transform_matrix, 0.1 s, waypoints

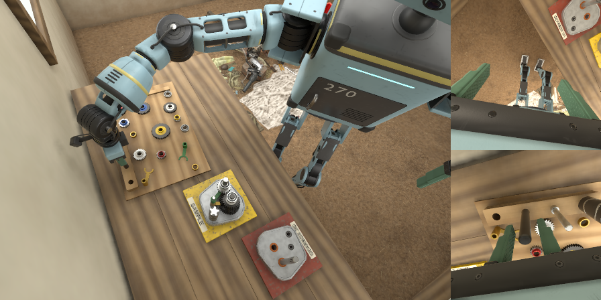R 482 -645 868, 0 0 -100, -67 -74 0, 37. L 395 177 1181, 0 0 -100, 0 -100 0, 110. Base. Camera 724 -252 1624, -47 -9 -88, -34 93 9
right matrix: 0.744 -0.668 0.002 0.482 -0.668 -0.744 0.004 -0.645 -0.001 -0.005 -1.000 0.868; gripper: 0.037
left matrix: 1.000 0.003 -0.001 0.395 0.003 -1.000 0.001 0.177 -0.001 -0.001 -1.000 1.181; gripper: 0.110
base: 0.000 0.000 0.000

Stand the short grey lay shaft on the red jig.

right matrix: 0.747 -0.665 -0.001 0.482 -0.665 -0.747 0.009 -0.645 -0.007 -0.005 -1.000 0.859
left matrix: 1.000 0.002 0.000 0.394 0.002 -1.000 0.000 0.177 0.000 0.000 -1.000 1.182
